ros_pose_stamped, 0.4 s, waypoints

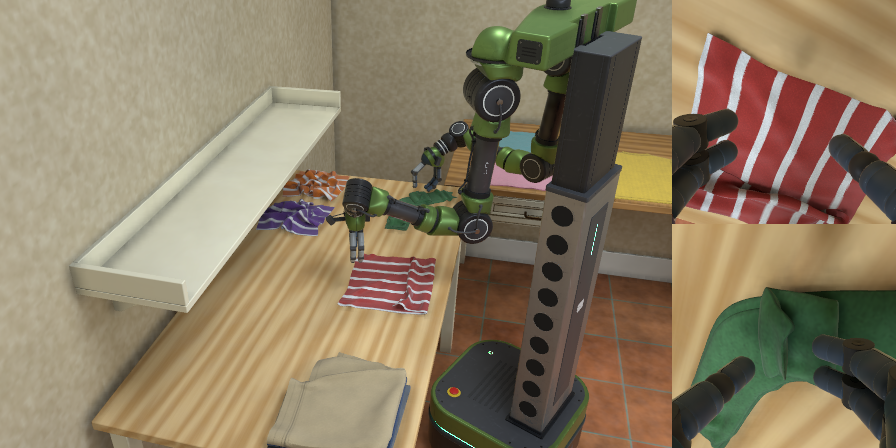R 521 -159 62, 18 30 -94, -50 -79 -35, 38, tips 0 -28 146, 12 27 147, -12 27 147. L 365 427 131, 0 1 -100, 70 -71 -1, 60, tips 0 39 145, 12 -38 147, -12 -38 147. Base. Camera -659 1669 1182, 57 -64 -51, -76 -65 -2
right_pose: {position: {x: 0.5213, y: -0.1591, z: 0.0617}, orientation: {x: -0.946, y: 0.270, z: -0.049, w: 0.172}}
right_gripper: {position: 0.0377}
right_thumb: {thumb_x: 0.0000, thumb_y: -0.0281, thumb_z: 0.1458}
right_index: {index_x: 0.0115, index_y: 0.0267, index_z: 0.1465}
right_middle: {middle_x: -0.0115, middle_y: 0.0268, middle_z: 0.1465}
left_pose: {position: {x: 0.3652, y: 0.4271, z: 0.1311}, orientation: {x: -0.926, y: -0.378, z: 0.000, w: 0.003}}
left_gripper: {position: 0.0599}
left_thumb: {thumb_x: 0.0000, thumb_y: 0.0387, thumb_z: 0.1451}
left_index: {index_x: 0.0115, index_y: -0.0382, index_z: 0.1465}
left_middle: {middle_x: -0.0115, middle_y: -0.0384, middle_z: 0.1467}
base: {forward: 0.0000, left: 0.0000, turn_left: 0.000}

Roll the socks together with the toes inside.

right_pose: {position: {x: 0.5297, y: -0.1478, z: 0.0366}, orientation: {x: -0.939, y: 0.269, z: -0.061, w: 0.205}}
right_gripper: {position: 0.0357}
right_thumb: {thumb_x: 0.0000, thumb_y: -0.0267, thumb_z: 0.1456}
right_index: {index_x: 0.0115, index_y: 0.0257, index_z: 0.1465}
right_middle: {middle_x: -0.0115, middle_y: 0.0258, middle_z: 0.1465}
left_pose: {position: {x: 0.3651, y: 0.4273, z: 0.1311}, orientation: {x: -0.926, y: -0.378, z: 0.000, w: 0.003}}
left_gripper: {position: 0.0602}
left_thumb: {thumb_x: 0.0000, thumb_y: 0.0386, thumb_z: 0.1451}
left_index: {index_x: 0.0115, index_y: -0.0388, index_z: 0.1465}
left_middle: {middle_x: -0.0115, middle_y: -0.0382, middle_z: 0.1474}
base: {forward: 0.0001, left: -0.0001, turn_left: 0.000}
